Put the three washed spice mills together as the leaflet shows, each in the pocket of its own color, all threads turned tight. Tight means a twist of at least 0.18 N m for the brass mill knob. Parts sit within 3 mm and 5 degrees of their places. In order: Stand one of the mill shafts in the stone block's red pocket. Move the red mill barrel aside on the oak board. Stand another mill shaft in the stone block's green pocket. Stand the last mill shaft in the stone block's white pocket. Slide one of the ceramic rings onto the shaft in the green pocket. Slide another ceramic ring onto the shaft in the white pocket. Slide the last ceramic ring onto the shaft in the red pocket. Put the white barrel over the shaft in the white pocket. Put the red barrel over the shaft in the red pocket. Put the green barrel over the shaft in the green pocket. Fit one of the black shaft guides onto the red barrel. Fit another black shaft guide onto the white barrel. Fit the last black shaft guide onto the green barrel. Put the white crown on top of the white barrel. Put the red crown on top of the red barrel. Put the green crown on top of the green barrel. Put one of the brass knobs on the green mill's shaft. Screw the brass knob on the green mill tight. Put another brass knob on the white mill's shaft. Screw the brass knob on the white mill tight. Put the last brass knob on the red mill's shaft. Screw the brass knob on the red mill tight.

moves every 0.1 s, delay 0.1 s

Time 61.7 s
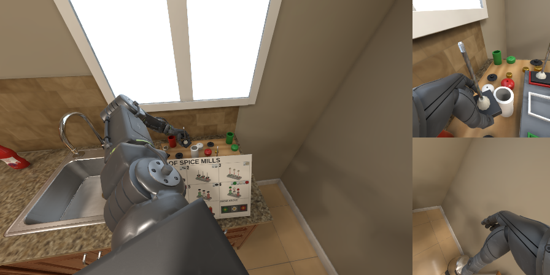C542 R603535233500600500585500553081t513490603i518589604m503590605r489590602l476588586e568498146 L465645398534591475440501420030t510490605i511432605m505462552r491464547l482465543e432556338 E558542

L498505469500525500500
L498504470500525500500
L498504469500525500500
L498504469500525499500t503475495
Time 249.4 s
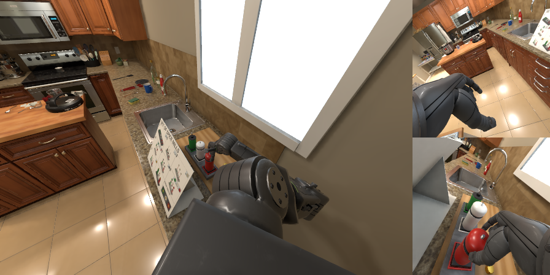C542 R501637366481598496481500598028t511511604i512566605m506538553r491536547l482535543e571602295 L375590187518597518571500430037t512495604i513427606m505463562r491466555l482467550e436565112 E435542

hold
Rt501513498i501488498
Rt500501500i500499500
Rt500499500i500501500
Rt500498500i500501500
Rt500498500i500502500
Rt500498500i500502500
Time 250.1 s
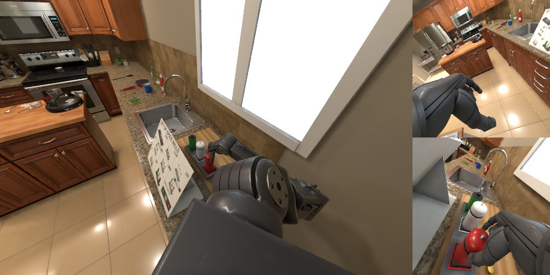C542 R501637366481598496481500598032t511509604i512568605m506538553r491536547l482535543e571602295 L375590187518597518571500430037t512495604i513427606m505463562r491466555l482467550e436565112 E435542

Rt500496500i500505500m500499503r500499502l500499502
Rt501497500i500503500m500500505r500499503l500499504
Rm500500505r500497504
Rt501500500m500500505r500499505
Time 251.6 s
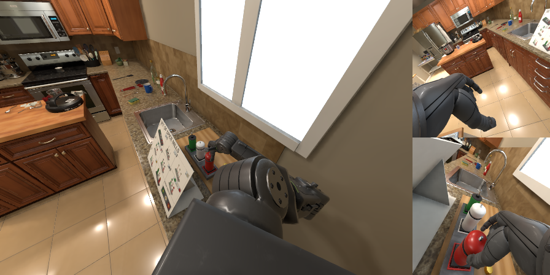C542 R502634366481598496481500598036t512506604i512572605m506537562r492534555l482533550e571602295 L375590187518597518571500430037t512495604i513427606m505463562r491466555l482467550e436565112 E435542

R527485491500496500500
R540499487500494500500e513495462
R551513483500493500500e505507444
R558522480500492501500e496514436
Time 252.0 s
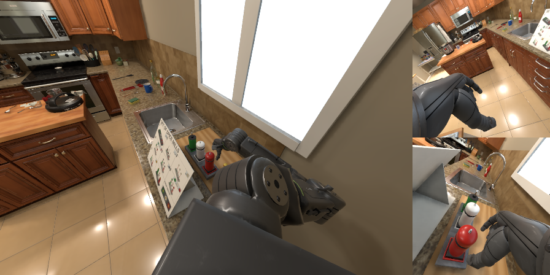C542 R510630363481598495476500597036t512506604i512572605m506537562r492534555l482533550e576597291 L375590187518597518571500430037t512495604i513427606m505463562r491466555l482467550e436565112 E435542

R561527479500491501500e498505440
R562529479500490500500e504492450
R561530479500490500500e509483460
R559532481500491500500e505488467
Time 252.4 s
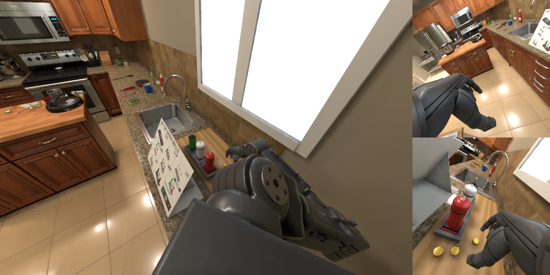C542 R529638357480598493467500594036t512506604i512572605m506537562r492534555l482533550e576600272 L375590187518597518571500430037t512495604i513427606m505463562r491466555l482467550e436565113 E435542

R551538484500493500500e495501475
R539543488500494500500e489510484
R524541492
R513534496
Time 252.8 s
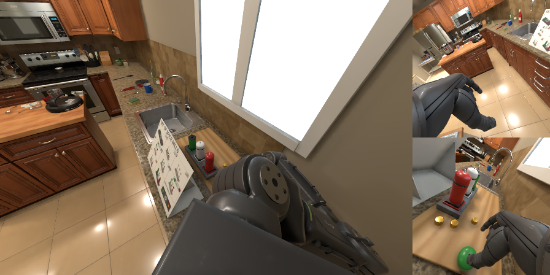C542 R544650352480598492459499591036t512506604i512572605m506537562r492534555l482533550e575598263 L375590187518597518571500430037t512495604i513427606m505463562r491466555l482467550e436565113 E435542

R505522498
hold
hold
hold
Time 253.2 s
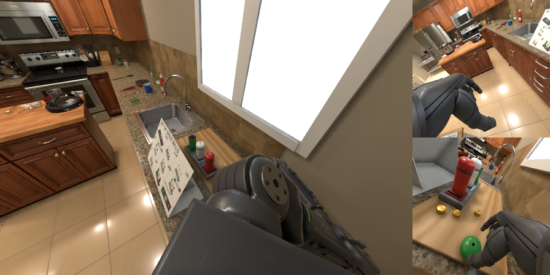C542 R547657350481598491458500591036t512506604i512572605m506537562r492534555l482533550e573601262 L375590187518597518571500430037t512495604i513427606m505463562r491466555l482467550e436565112 E435542

hold
R500506501
R500512501
R499520501
R499524501
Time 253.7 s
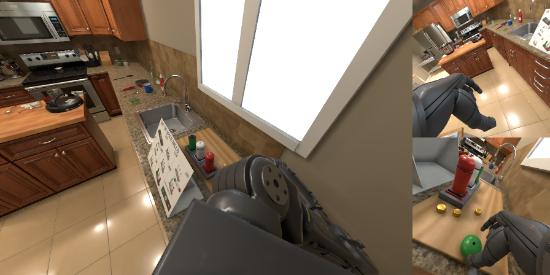C542 R547659350481598491458500591036t512506604i512572605m506537562r492534555l482533550e573602262 L375590187518597518571500430037t512495604i513427606m505463562r491466555l482467550e436565113 E435542

R500524501500500499500
R500520501
R500513501
R500507500
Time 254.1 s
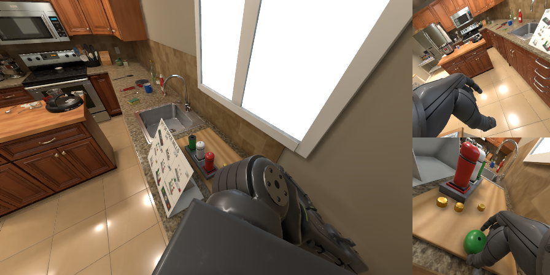C542 R546666351481598491458500591036t512506604i512572605m506537562r492534555l482533550e571604264 L375590187518597518571500430037t512495604i513427606m505463562r491466555l482467550e436565112 E435542

hold
hold
hold
Rt500503500i500497500
Rt500505500i500495500
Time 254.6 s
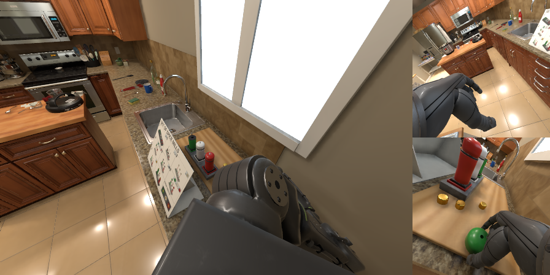C542 R546668351482598491458500591036t512506604i512572605m506537562r492534555l482533550e570605264 L375590187518597518571500430037t512495604i513427606m505463562r491466555l482467550e436565113 E435542

Rt500505500
Rt500505500i500495500
Rt500500501i501500500
Rt500507500i501492500r500500499l500500499
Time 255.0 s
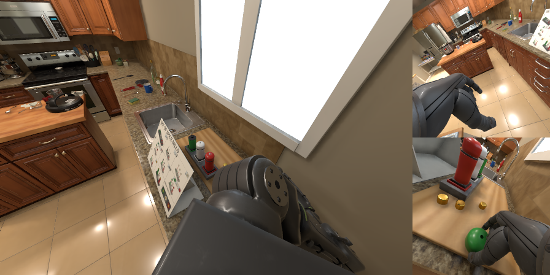C542 R546668351482598491458500591030t513510604i512568605m506537562r492534555l482533550e570605264 L375590187518597518571500430037t512495604i513427606m505463562r491466555l482467550e436565112 E435542

Rt501516498i502485498m500500497r500500497l500500498
Rt502522496i502479496l501500498
Rl501501498
Rt502523495i502478495m500500497r500500498l501501498
Rr500500498
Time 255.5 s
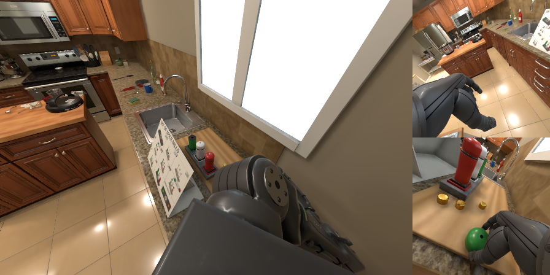C542 R546668351482598491458500591027t513512605i513566605m506537559r492534553l482533548e570605264 L375590187518597518571500430037t512495604i513427606m505463562r491466555l482467550e436565112 E435542

Rm500500497r500500498l500500498
hold
Rt502522495m500500498r500500498l500500498
hold
R500495500m500500498r500500498l500500498
R500486500
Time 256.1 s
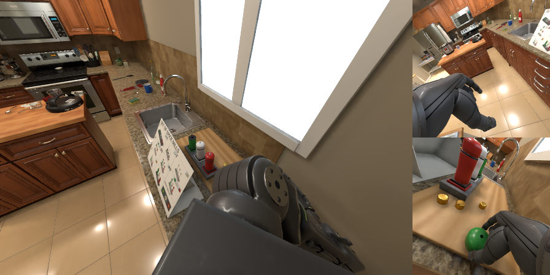C542 R546668351482598491458500591027t513512604i513567605m506537555r492534549l482534545e570605264 L375590187518597518571500430037t512495604i513427606m505463562r491466555l482467550e436565112 E435542

R498472503
R494457506m500501499r500501499l500501499
R485447514
R475446524
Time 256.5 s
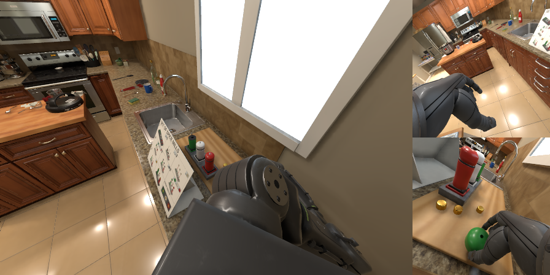C542 R546661351482598492458500591027t513512604i513567605m506537554r492534548l482534543e572602263 L375590187518597518571500430037t512495604i513427606m505463562r491466555l482467550e436565112 E435542

R464453534
R455462542r499501499
R450470546
R447474548
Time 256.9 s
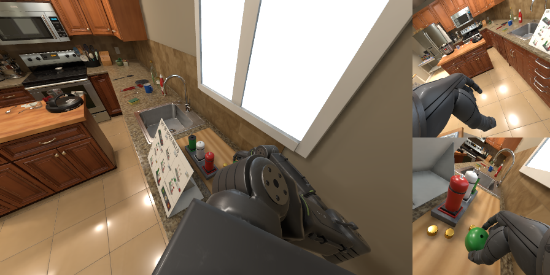C542 R536645360482598491458500591027t513512604i513567605m506538553r492535547l482535543e575600273 L375590187518597518571500430037t512495604i513427606m505463562r491466555l482467550e436565113 E435542

R448475548
R448475548
R448475548
R448475548
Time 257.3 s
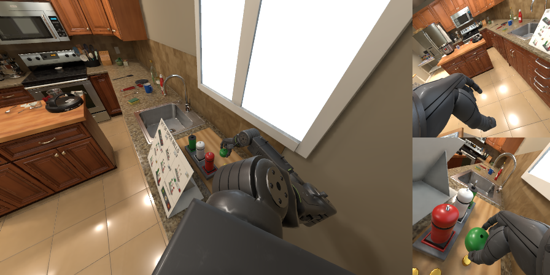C542 R519637375482598491458501591027t513512604i513567605m506538553r491536547l482535543e571602293 L375590187518597518571500430037t512495604i513427606m505463562r491466555l482467550e436565112 E435542

R448475548
R448475548501500500500
R448475548
R448475548
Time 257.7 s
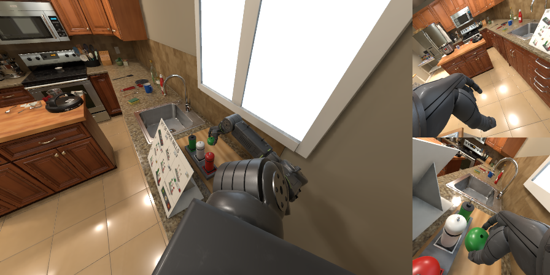C542 R502630391482598491458501591027t513512604i513567605m506538553r491536547l482535543e562600313 L375590187518597518571500430037t512495604i513427606m505463562r491466555l482467550e436565112 E435542

R451478545
R457482540
R468491530
R480503520
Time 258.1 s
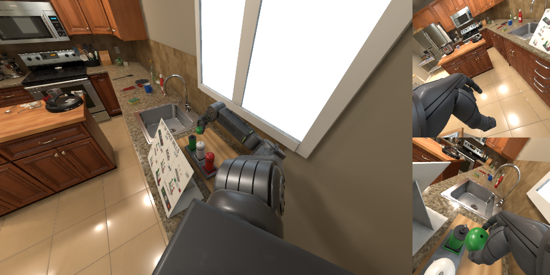C542 R486623405482598491458501591027t513512604i513567605m506538553r491536547l482535543e551593331 L375590187518597518571500430037t512495604i513427606m505463562r491466555l482467550e436565112 E435542

R490509510
R496509503
hold
hold
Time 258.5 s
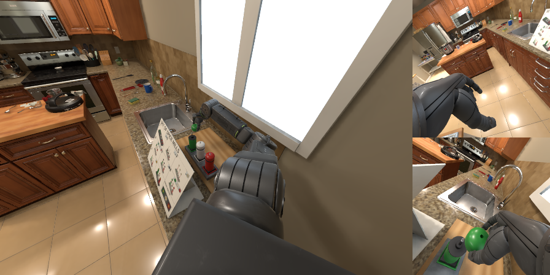C542 R481624411482598491458500591027t513512604i513567605m506538553r491536547l482535543e546590335 L375590187518597518571500430037t512495604i513427606m505463562r491466555l482467550e436565112 E435542

hold
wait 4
R501499498
hold
hold
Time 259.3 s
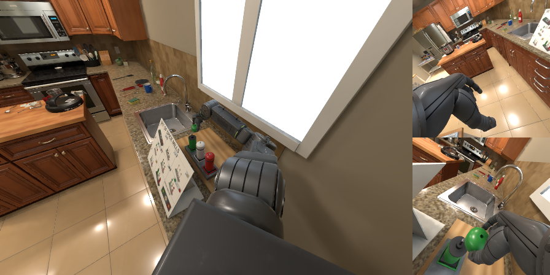C542 R481625411482598492458500591027t513512604i513567605m506538553r491536547l482535543e545590335 L375590187518597518571500430037t512495604i513427606m505463562r491466555l482467550e436565112 E435542

hold
R496499496501500500500
R490499494
R485500491
R485501491501500500500
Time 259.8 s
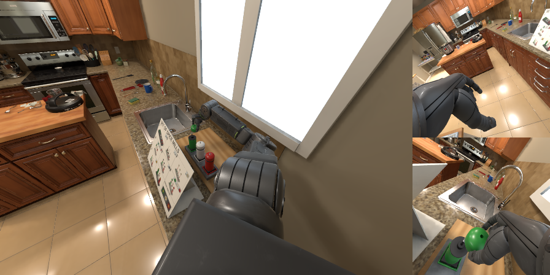C542 R479625410482598492458500591027t513512604i513567605m506538553r491536547l482535543e545591335 L375590187518597518571500430037t512495604i513427606m505463562r491466555l482467550e436565112 E435542

R489506493
R494511496
R498515498
R501516499
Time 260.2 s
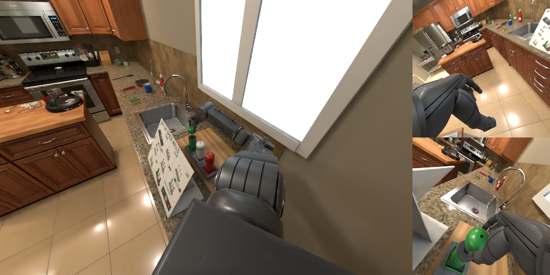C542 R475626408482598493458499591027t513512604i513567605m506538553r491536547l482535543e544592335 L375590187518597518571500430037t512495604i513427606m505463562r491466555l482467550e436565112 E435542

R501512499
hold
hold
hold
